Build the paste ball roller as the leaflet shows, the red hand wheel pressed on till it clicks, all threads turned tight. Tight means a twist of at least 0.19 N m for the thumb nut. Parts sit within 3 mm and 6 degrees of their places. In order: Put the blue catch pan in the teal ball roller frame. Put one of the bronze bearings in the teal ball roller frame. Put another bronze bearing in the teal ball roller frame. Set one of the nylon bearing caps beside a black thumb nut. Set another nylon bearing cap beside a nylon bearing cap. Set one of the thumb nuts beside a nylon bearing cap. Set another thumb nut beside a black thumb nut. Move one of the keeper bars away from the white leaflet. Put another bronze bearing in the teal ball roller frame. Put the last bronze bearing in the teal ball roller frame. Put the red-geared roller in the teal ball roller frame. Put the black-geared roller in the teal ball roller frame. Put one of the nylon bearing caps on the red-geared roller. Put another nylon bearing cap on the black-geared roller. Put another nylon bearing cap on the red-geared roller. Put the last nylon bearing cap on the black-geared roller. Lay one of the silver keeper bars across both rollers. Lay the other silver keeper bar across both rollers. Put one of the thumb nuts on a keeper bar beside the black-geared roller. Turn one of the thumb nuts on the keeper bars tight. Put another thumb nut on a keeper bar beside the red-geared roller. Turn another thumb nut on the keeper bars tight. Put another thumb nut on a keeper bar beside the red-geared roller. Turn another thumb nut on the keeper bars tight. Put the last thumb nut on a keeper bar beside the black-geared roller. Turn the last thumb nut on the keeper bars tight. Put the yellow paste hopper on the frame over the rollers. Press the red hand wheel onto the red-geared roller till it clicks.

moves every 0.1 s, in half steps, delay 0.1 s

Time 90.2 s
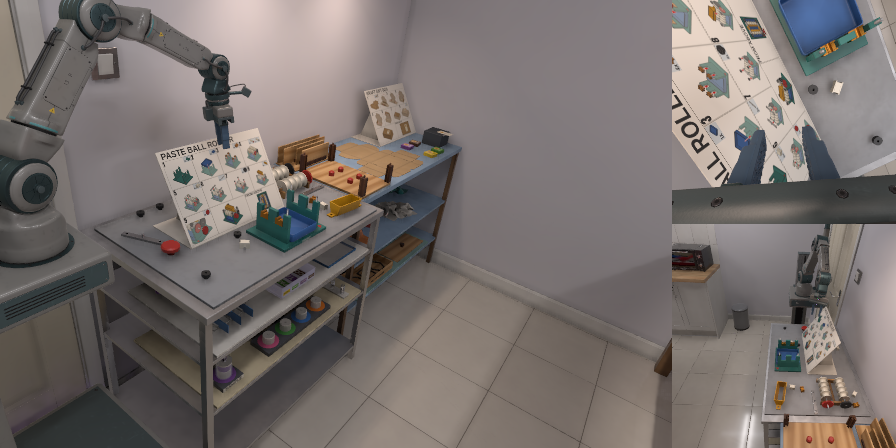C528 R427623587511599502556496417035e373536518

R414466562496474507500
R411490562496474507500
R408508562497474506500
R410524560499474507500
R411534559499474507500
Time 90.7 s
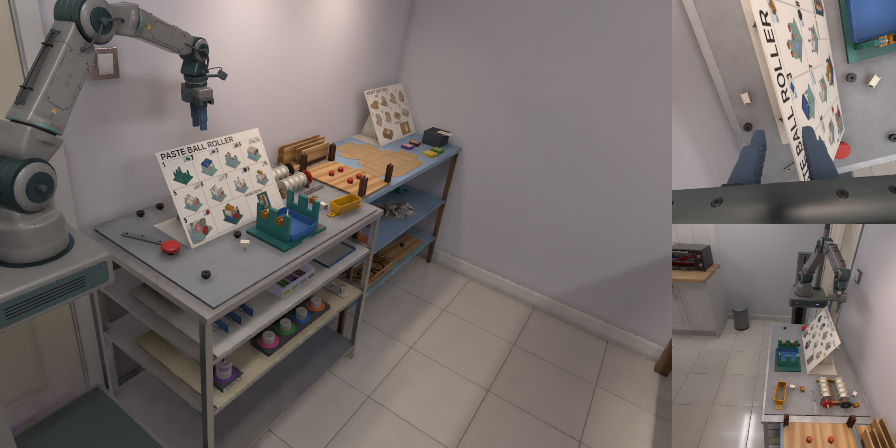C528 R407620602505600501572497431035e369539523

R424556552499478507500
R437576543499482504500
R460594531500490503500
R478604518500494503500
R492610509
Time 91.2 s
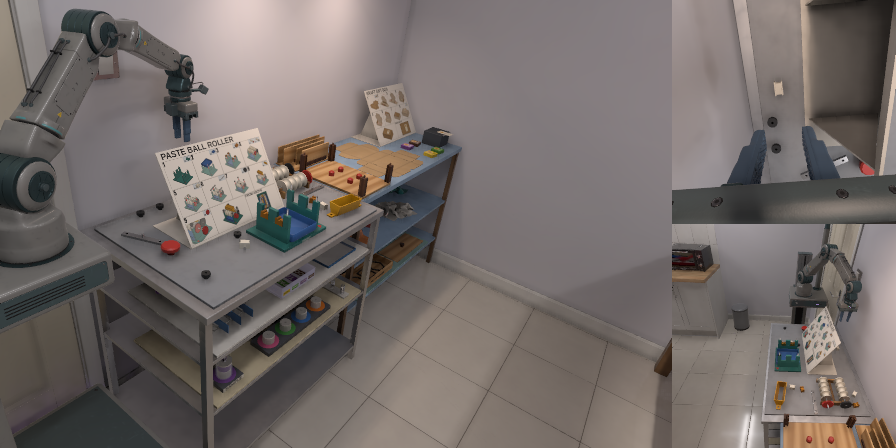C528 R391638613501600500582499443035e366547533

R497612506
R497610506
R497610506
R500610506
R500610506
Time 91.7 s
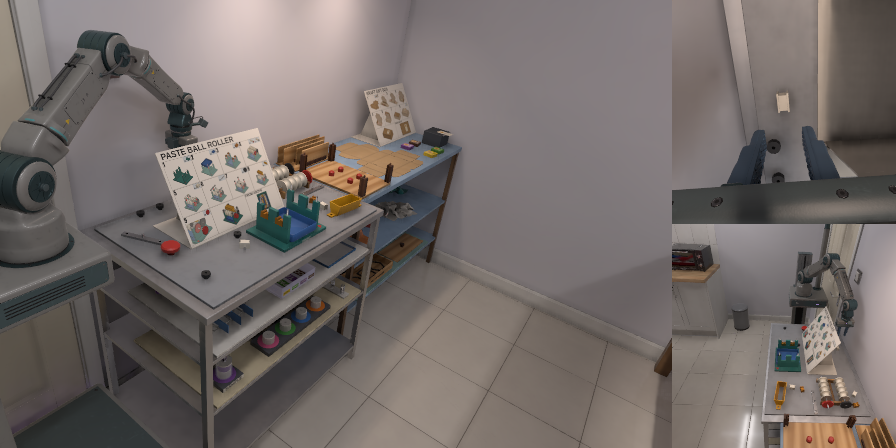C528 R389667615500600500583500444035e368559543

R500594503
R499572501
R500538500
R500514500
hold
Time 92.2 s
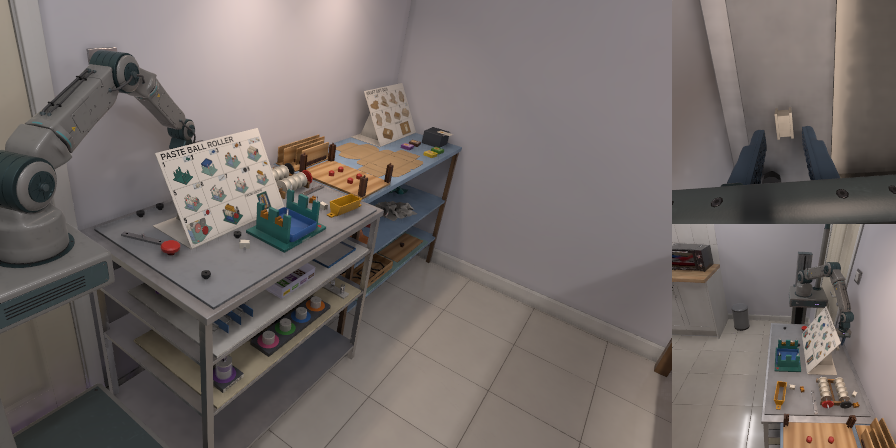C528 R389686615500600500583500444035e370572549

hold
R500518500
R500534500
R500538500
R501528501
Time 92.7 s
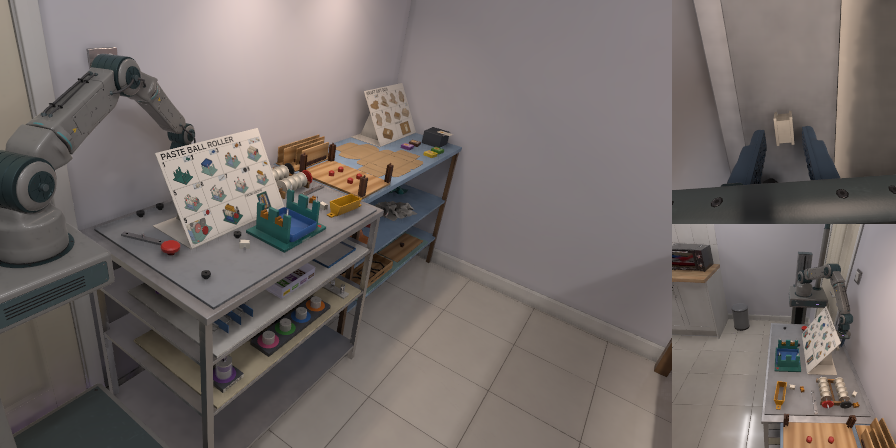C528 R389690615500600500583500444035e370574551

R501516499
hold
hold
R500498500500500500465
hold
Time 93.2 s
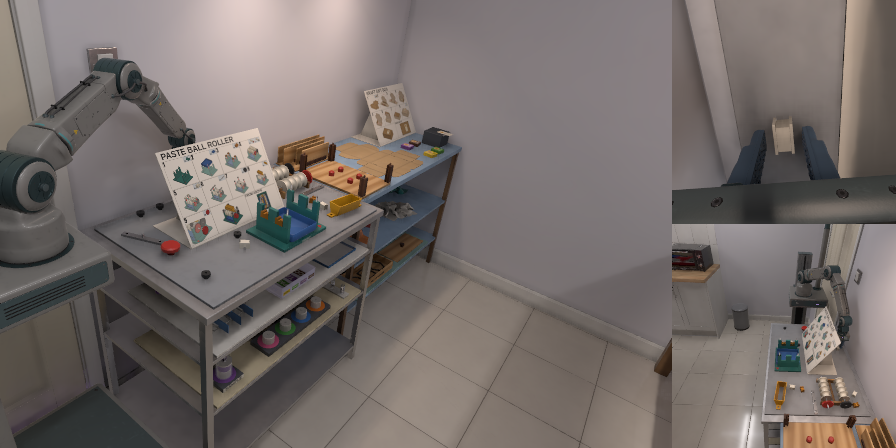C528 R390693615500600500583500444031e371577552

R500500500
hold
R500498500
R500486500
R500472500
R500462500
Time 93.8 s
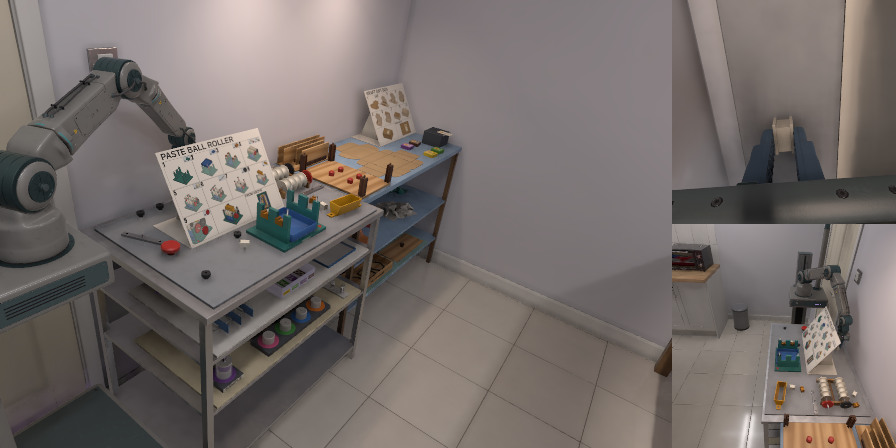C528 R390692615500600500583500444018e371576551

R500464500
R500478500
hold
hold
hold
R497476494
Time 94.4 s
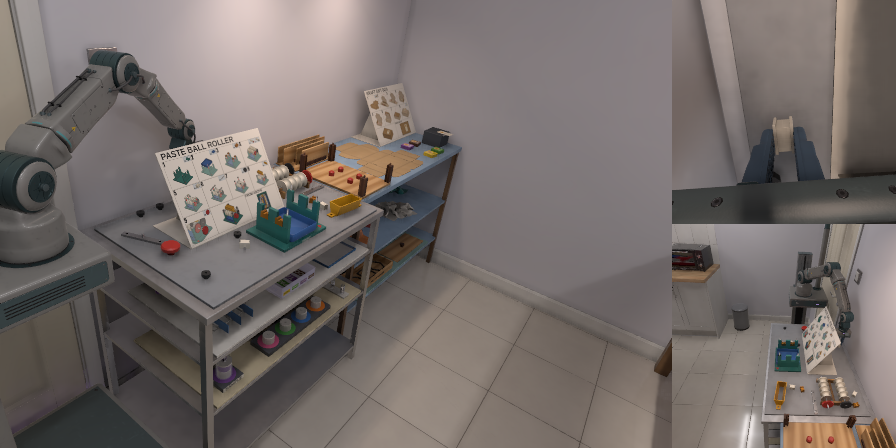C528 R389686615500600500583500444018e370572550

R493448490
R488416486
R487402482
R487392482
R488392481
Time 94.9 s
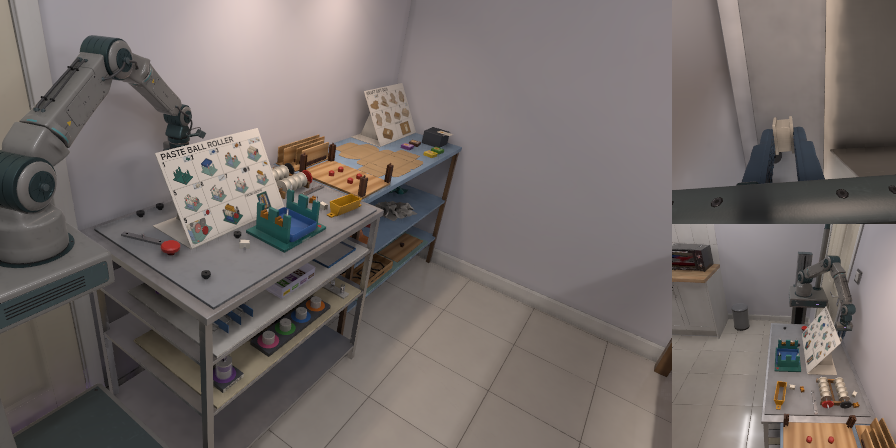C528 R387671613500600501583500444018e368561544

R487392479
R485392481
R485392481
R488394481
R499396475497496500500
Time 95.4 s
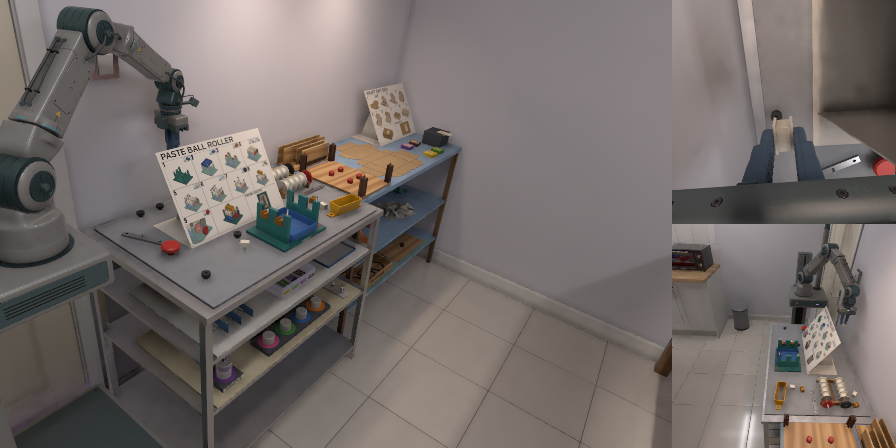C528 R384643608500600501583500444018e364545531

R512400464497492500500
R535416451496484499500
R556434440494476500500
R573458434493472502500
R580480433493470502500
